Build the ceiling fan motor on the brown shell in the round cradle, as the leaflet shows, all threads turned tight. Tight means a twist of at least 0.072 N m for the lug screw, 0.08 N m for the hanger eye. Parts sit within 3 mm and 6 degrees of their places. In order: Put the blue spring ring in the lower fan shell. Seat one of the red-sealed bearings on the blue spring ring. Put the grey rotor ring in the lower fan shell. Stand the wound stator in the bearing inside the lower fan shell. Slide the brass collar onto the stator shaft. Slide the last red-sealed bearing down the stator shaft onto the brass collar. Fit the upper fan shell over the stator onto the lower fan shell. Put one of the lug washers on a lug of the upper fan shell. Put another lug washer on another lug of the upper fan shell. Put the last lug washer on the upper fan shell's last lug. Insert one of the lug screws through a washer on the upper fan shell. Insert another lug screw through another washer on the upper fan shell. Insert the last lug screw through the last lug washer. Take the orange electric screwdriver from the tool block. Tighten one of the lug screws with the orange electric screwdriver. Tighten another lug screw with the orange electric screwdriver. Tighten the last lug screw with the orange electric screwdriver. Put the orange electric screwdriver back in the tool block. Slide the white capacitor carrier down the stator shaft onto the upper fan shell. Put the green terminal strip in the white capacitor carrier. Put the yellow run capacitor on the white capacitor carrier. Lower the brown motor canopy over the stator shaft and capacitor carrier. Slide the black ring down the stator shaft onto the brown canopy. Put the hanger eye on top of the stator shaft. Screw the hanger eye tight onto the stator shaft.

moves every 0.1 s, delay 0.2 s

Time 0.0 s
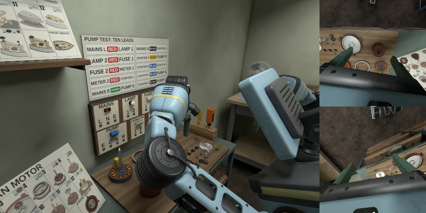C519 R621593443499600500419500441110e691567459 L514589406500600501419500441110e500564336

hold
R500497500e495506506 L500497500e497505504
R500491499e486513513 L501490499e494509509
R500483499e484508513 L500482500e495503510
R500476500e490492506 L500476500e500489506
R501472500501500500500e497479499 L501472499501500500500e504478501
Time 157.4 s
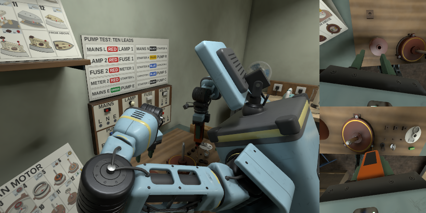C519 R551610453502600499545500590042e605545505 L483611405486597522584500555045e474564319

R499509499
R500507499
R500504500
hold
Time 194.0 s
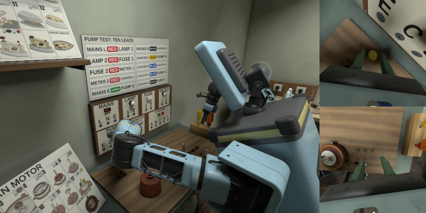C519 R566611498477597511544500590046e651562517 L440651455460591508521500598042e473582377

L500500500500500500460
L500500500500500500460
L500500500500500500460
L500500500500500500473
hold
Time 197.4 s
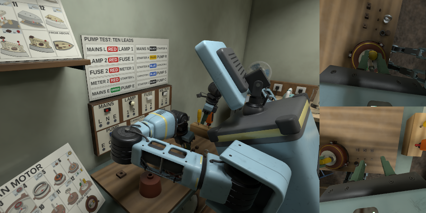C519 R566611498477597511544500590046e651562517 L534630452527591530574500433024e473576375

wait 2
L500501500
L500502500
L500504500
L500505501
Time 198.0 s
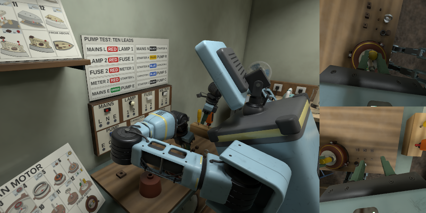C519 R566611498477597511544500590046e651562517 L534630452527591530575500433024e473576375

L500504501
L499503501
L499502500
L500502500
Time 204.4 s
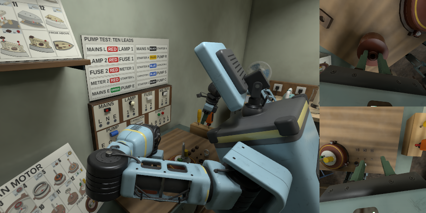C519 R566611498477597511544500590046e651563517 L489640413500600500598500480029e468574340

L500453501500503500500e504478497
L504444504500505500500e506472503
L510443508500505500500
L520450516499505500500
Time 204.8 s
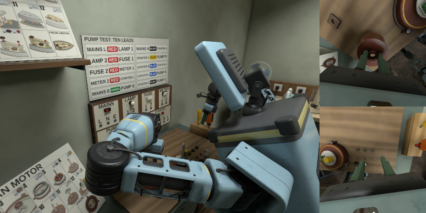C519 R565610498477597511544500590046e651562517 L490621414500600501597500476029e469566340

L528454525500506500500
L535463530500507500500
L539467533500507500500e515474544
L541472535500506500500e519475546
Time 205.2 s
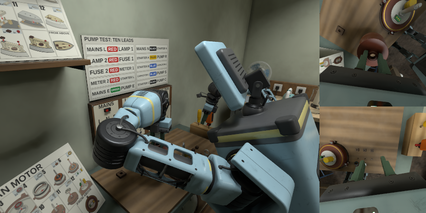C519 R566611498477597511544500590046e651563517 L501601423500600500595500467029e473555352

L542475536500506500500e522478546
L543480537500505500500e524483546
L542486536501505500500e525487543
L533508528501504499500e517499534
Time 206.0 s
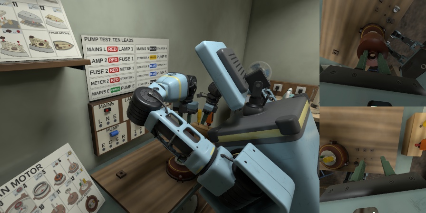C519 R566611498477597511544500590046e651563517 L529600447500600499589499455029e487548384

L500525500
L500514500
L500507500
L499503500
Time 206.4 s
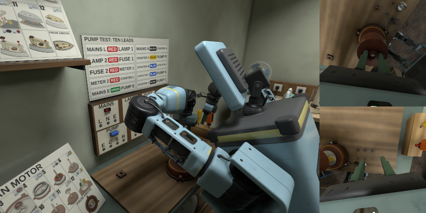C519 R566611498477597511544500590046e651562517 L529612447500600500589500455029e485553385

hold
hold
hold
L501502500
L501504500
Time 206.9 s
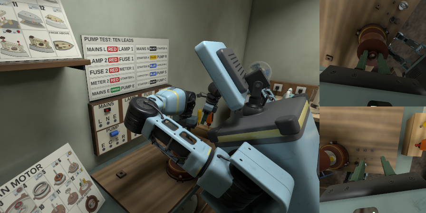C519 R566611498477597511544500590046e651563517 L529613447500600500589500455029e484554385

L501508500
L501511500
L500514500
L500515500
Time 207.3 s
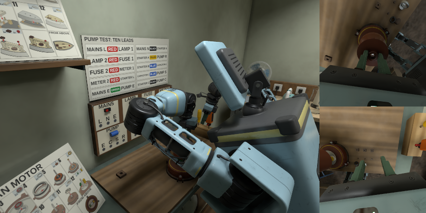C519 R566611498477597511544500590046e651563517 L530616448501600500589500455029e484556386

L500519500
L500522500e499507503
L500520500
L500514500
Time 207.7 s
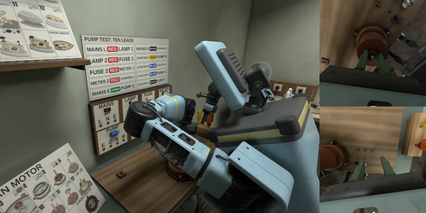C519 R566611498477597511544500590046e651563517 L529625448501600500589500455029e483559387

L500509499
L500504500
L500501500
hold
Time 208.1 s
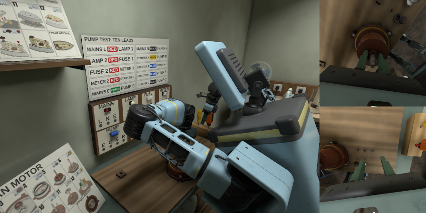C519 R566611498477597511544500590046e651563517 L529629447501600500589500455029e483561388

L500500500
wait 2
L500501500
L500501500500500500510
L500501500500500500508
hold
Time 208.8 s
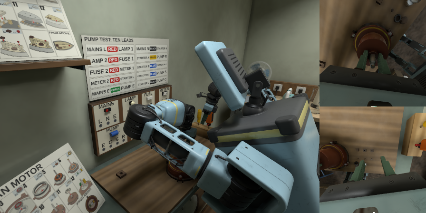C519 R566611498477597511544500590046e651562517 L529629448500600500589500455029e483562388

hold
hold
hold
hold
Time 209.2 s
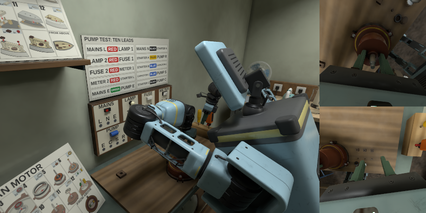C519 R566611498477597511544500590046e651563517 L529629448500600500589500455039e483562388

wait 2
L500493500
R500499500 L500483500
R500492500 L500466500500499500500
R500487497 L498454498501497500500
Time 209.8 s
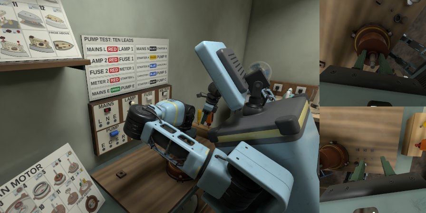C519 R566611498477597511544500590046e651563517 L530629447501600500589500455037e483561388

R497490483499498498500 L487456487502490499500
R493498466498496496500 L474466475504481498503e487483458
R489510453498494494500 L462480465506474498500e481489442
R489523448498492493500 L456490460507470499503
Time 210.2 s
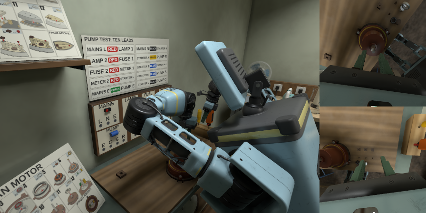C519 R565607493478597510543500590046e646559517 L526610444501600503594500465038e481552376

R491534451497492492500e452493498 L456496459507468500500
R493541457496492492500e451500497 L455497460508468501500
R496549468497492492500e455512499 L455498459507469502500
R498556479498492493500e462522501 L454499458506470502500
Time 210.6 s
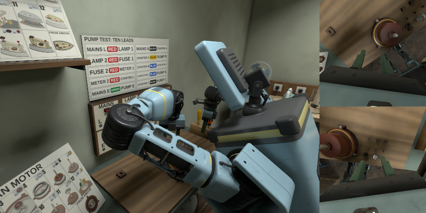C519 R561618472489599505533499595046e626556516 L508606427499599514600500509043e474553347

R500555490498493494500e473527503 L457501461505474502500
R501549497498495496500e481525502 L462503465504480503503
R501537500499497498500 L475508477502488502500
R501525501 L487513489
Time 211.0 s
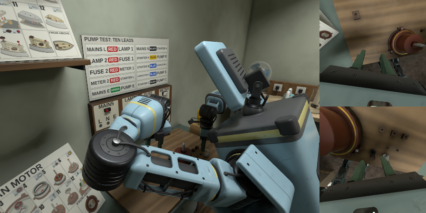C519 R560639465498600501523499597046e614563516 L491606412490597521589499546043e474558327

R501514501 L495512497
R500508501500500500500 L499508499500500501500
R500503500
hold
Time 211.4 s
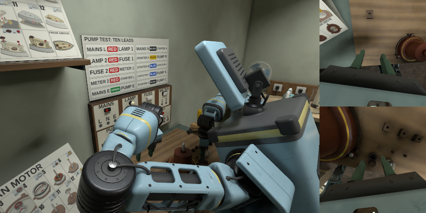C519 R560651465500600500520500598046e611570517 L483610405486597522584500555046e474563319

hold
hold
R500503500
R499507500
R499511500
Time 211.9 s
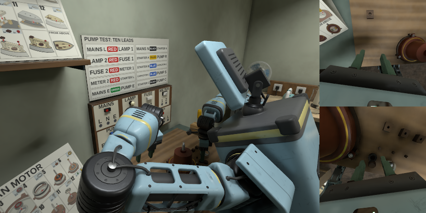C519 R560651465500600500520500598046e610571517 L484611405486597522584500555046e474563319

R499512500
R499510500
R500507500
R500505500
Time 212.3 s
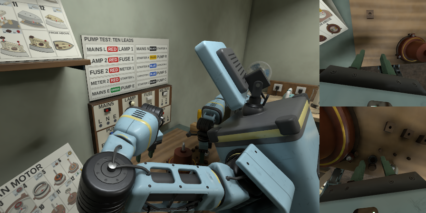C519 R560656465500600500520500598046e609574517 L484611405486597522584500555046e474563319

hold
R500501499
hold
hold
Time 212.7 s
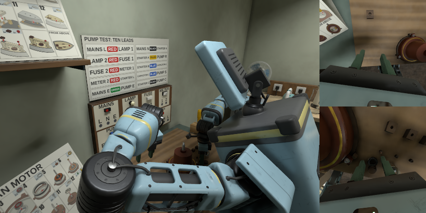C519 R560657465500600500520500598046e609574517 L484611405486597522584500555046e474563319

R500501500500500500460
R500501500500500500460
R500501500500500500460
R500501501500500500472
hold
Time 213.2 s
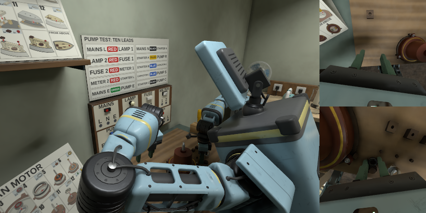C519 R560657464500600500520500598027e609575517 L484611405486597522584500555046e474563319

hold
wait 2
R500493500
R500483500
R500465500e507477498 Le500500499
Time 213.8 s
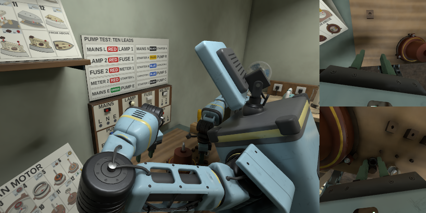C519 R560657465500600500520500598027e609575517 L484611405486597522584500555046e474563319

R500450500e512469497
R498440499e513467495
R495439497e509469493
R485442492e496470488
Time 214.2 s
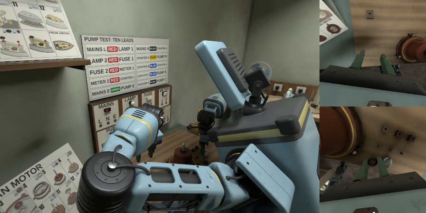C519 R560640464499600500520500598027e612566516 L484611405486597522584500555046e474563319

R474446485e482471483
R463459477e466477478
R455472472e457484474
R451483470e454489471
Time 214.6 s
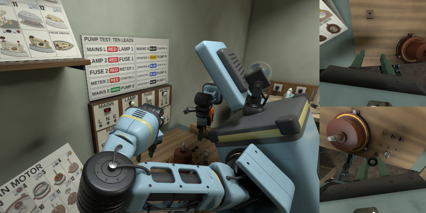C519 R552616460500600500520500598027e611553512 L484611405486597522584500555046e474563319

R454490472
R468500481
R484510490
R494512497
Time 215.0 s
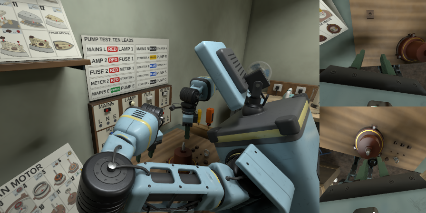C519 R532610447501600500520500598027e589548498 L483611405486597522584500555046e474563319

R498508500
hold
hold
hold
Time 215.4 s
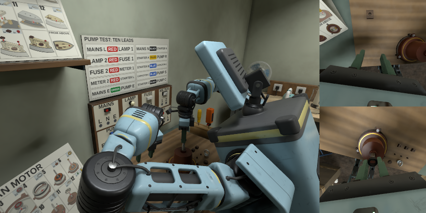C519 R530614446500600500520500598027e587550497 L484611405486597522584500555046e474563319

hold
R501502501
R500504501
R500508501
R500510500
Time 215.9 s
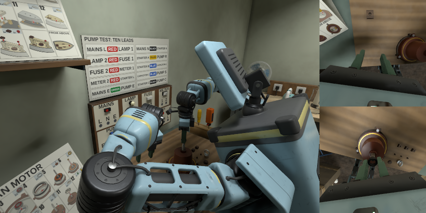C519 R530614447500600500520500598027e588550498 L484611405486597522584500555046e474563319

R500512500
R500512499
R500514500
R500515500
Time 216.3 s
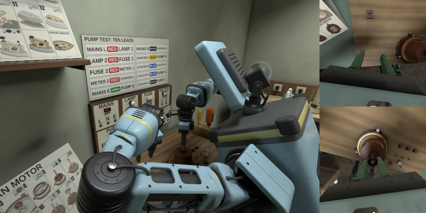C519 R530619447500600500520500598027e586552498 L484611405486597522584500555046e474563319

R500514500
R500511500500500501500
R500507500
R500504500
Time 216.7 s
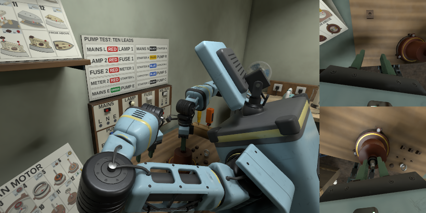C519 R530624447500600500520500598027e586555498 L484611405486597522584500555046e474563319

hold
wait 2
R500501500
R500501500500500500510
R500501500500500500508
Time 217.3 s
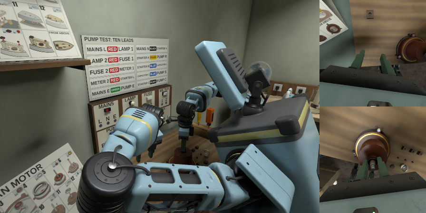C519 R530626447499600500520500598027e585556499 L484611405486597522584500555046e474563319

hold
hold
hold
hold
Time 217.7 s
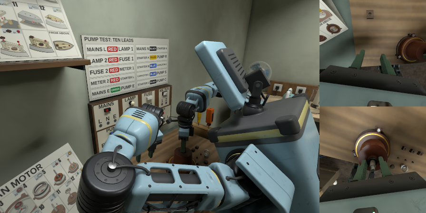C519 R530626447499600500520500598035e585556499 L484611405486597522584500555046e474563319

R500493500
R500484500500499500500
R501469501500496500500
R505460504500490500500e512483500
R515471511500477500500e520491510
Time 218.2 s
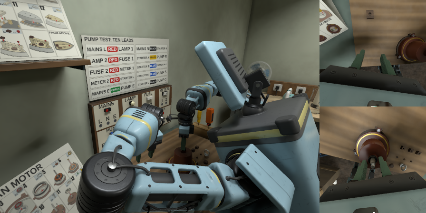C519 R530619447499600500518500598035e587553499 L483611405486597522584500555046e474563319

R526489518500464499500e525505520
R530501521499459499500e527514524
R528505521499458499497e527514522
R526506519500458499500
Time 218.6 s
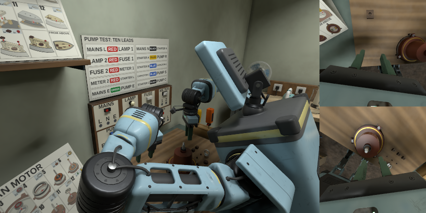C519 R538612452499600500479500598035e594552503 L484611405486597522584500555046e474563319

R525506518500458500497
R525506517500458500500
R524507517500458499500
R524508517500458499500e526515513
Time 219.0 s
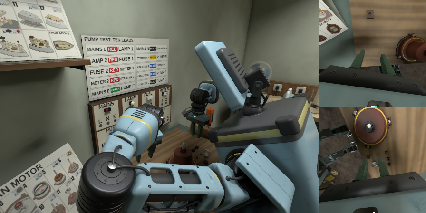C519 R549614460499600499426500567029e605558512 L483611405486597522584500555046e474563319

R524509517500458500495e528513511
R524510517500458500500e529514510
R524513517500458499500e528517509
R523518516500457499500e527520508
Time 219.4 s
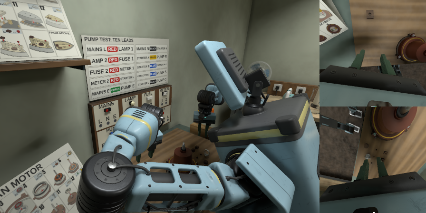C519 R560617468500600500401500511024e617565517 L483611405486596522584500555046e474563319

R520523514500458500500e525520506
R513531509500461500500e517521504
R507537504500465499500e506522503
R502531501500478500500e502518502
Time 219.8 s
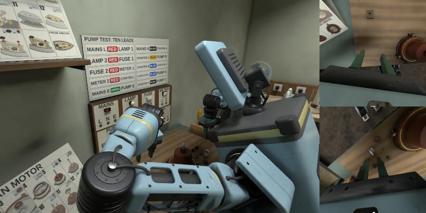C519 R569628474500600500416500445024e631576521 L484611405486597522584500555046e474563319

R501523500500490500500e500513501
R500514500e499506500
R500508500
hold
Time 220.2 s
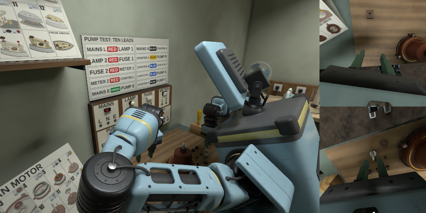C519 R570638475500600500430500428024e631581522 L484611405486597522584500555046e474564319

hold
hold
R500503500
R499507500
R499511501500501500500
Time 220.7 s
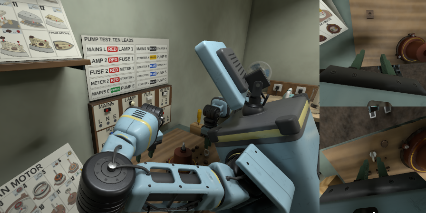C519 R570640475500600500430500429024e631582522 L484611405486597522584500555046e474563319

R499513501
R500516500
R500517500
R500516500
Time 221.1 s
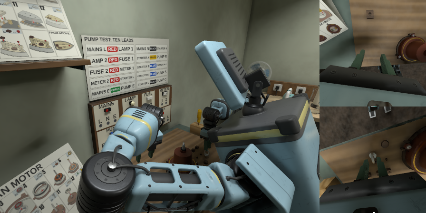C519 R569645475500600500429500429024e630585522 L484611405486597522584500555046e474563319

R500514500
R500509500
R500506500
hold
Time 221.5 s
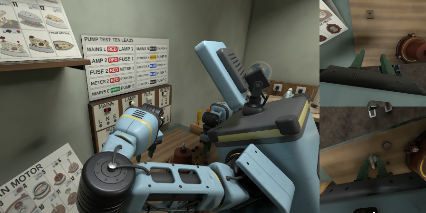C519 R569651475500600500429500429024e630588522 L484611405486597522584500555046e474563319

hold
R500500500500500500476
hold
hold
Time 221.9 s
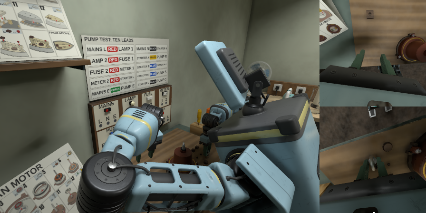C519 R569652475500600500429500429024e630589522 L484611405486597522584500555046e474563319

hold
hold
hold
R500493500
R500483500500499500500
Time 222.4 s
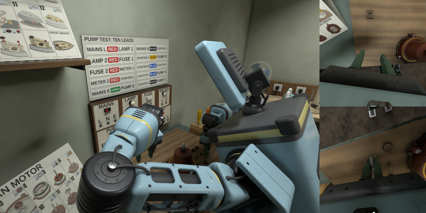C519 R569652475500600500429500429008e630589522 L484611405486597522584500555046e474563319

R499467500500492500500
R499453499500485500500e500473499
R495444497500479500500e495469498 L500500500
R490444493500474499500e487471497
